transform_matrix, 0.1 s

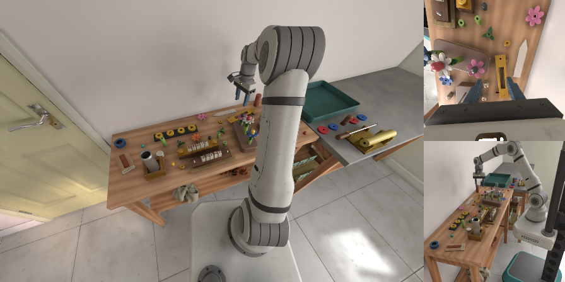R 632 -58 166, -1 2 -100, 88 47 0, 54. Base. Camera -2 145 647, 61 -4 -79, -7 -100 0
matrix: -0.473 0.881 -0.013 0.632 0.881 0.473 0.021 -0.058 0.025 -0.001 -1.000 0.166; gripper: 0.054
base: 0.000 0.000 0.000

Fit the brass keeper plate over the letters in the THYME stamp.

matrix: -0.495 0.869 -0.001 0.666 0.869 0.495 0.007 -0.083 0.006 0.002 -1.000 0.136
